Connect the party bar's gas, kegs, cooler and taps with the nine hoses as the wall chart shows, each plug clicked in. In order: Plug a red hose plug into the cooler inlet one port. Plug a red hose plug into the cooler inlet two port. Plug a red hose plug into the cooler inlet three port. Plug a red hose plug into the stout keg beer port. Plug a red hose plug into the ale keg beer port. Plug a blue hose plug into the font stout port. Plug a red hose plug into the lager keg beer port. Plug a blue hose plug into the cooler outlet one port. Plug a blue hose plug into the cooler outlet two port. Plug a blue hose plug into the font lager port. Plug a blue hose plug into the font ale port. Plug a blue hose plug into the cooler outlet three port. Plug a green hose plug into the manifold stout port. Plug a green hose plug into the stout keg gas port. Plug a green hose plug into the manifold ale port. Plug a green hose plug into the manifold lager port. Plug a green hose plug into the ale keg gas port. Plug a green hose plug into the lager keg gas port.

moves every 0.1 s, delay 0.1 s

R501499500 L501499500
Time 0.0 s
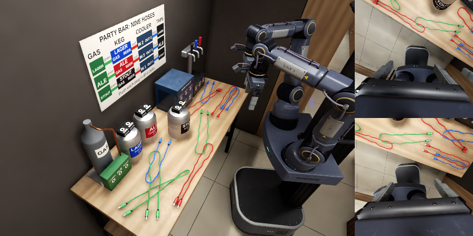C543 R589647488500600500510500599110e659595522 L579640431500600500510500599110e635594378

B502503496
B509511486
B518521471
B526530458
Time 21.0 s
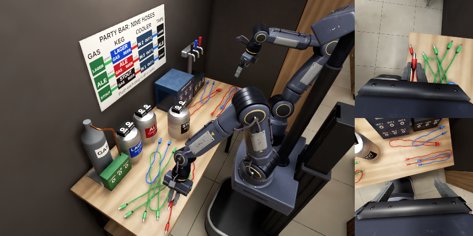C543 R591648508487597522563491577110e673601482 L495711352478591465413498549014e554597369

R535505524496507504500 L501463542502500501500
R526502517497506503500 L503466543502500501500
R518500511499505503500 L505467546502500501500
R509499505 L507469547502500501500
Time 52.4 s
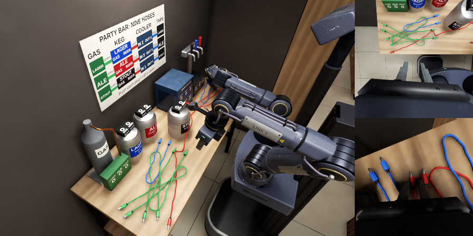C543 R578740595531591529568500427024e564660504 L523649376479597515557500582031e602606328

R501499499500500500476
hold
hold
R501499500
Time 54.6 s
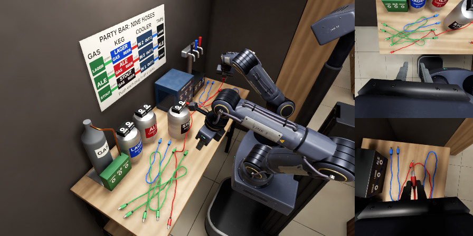C543 R581697562507590543598502478014e582610464 L523650375479597515557500582031e602606329

R484493466500482500500
R481497468500481501500
R479502471500481501500
R477506474499481500500
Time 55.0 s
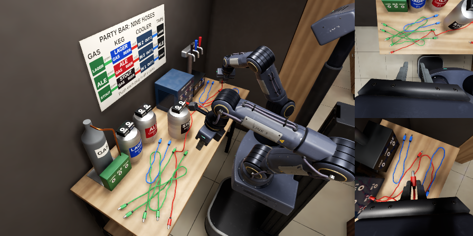C543 R573695547495590544600503506014e593603455 L523650375479597515557500582031e602606329

R475510478499481500500
R474514481500482500500
R473519485500482500500
R473523488500481500500
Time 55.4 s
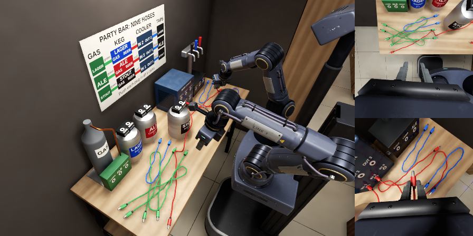C543 R564699539485590541595503530014e597600456 L523650375479597515557500582031e602606329

R474525492500481500500
R474527496500481500500
R476529501500481500500
R477531504500481500500
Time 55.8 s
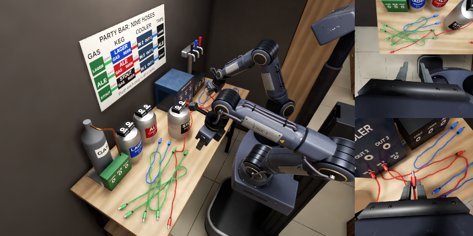C543 R552710535475590535583501555014e595601468 L523650375479597515557500582031e602606328

R480530508500482500500
R482529510500482500500
R484524512500482500500
R487516511500484500500
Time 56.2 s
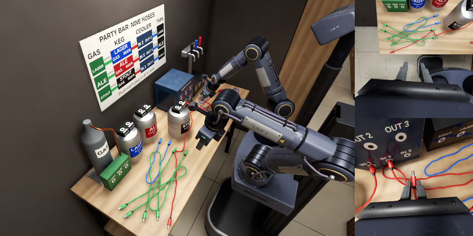C543 R541725538466590527562500578014e593609493 L522650375479597515557500582031e602606328

R489508510500490500500
R489502508500496500500
R492500504
hold
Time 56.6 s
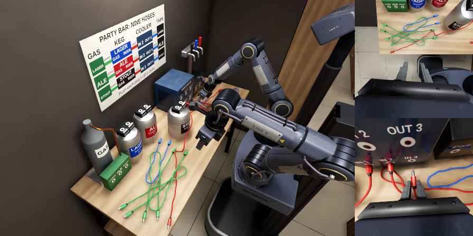C543 R537728542463590522552500586014e593612498 L523649376479597515557500582031e602606328

R501499500500500501500
R502499500
hold
hold
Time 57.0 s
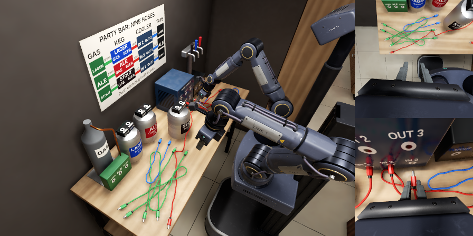C543 R536728543463590522552500586014e593612499 L523649375479597515557500582031e602606328

hold
R500499500
R498500501
R496500502e493503497
R495500503
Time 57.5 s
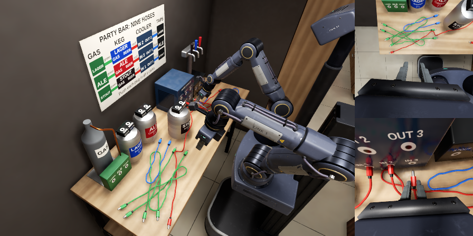C543 R535729543463590522552500586014e591613499 L523649375479597515557500582031e602606328

R496499503
R497500503
R496500503
R496500503
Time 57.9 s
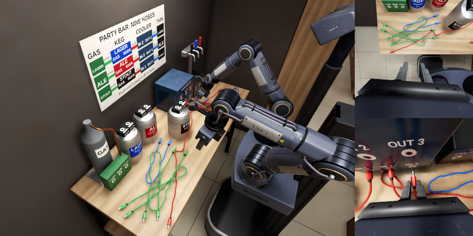C543 R533729544463590522552500586014e590614498 L523650375479597515557500582031e602606328

R496499503
R496499503
R496499503
R496500503
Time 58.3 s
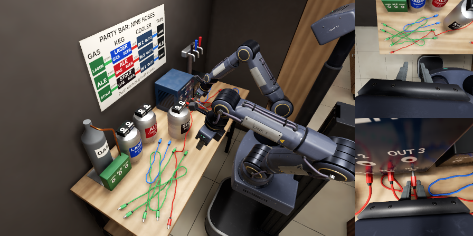C543 R531729546463590522552500586014e588615498 L523650375479597515557500582031e602606328

R496500503
R494499504
R494500504
R494500504
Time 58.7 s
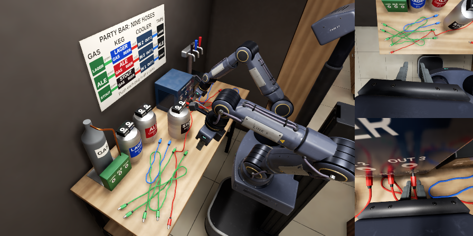C543 R529729547463590522552501586014e587616498 L523650375479597515557500582031e602606328

R494500504
R492500505
R491500506
R490501507
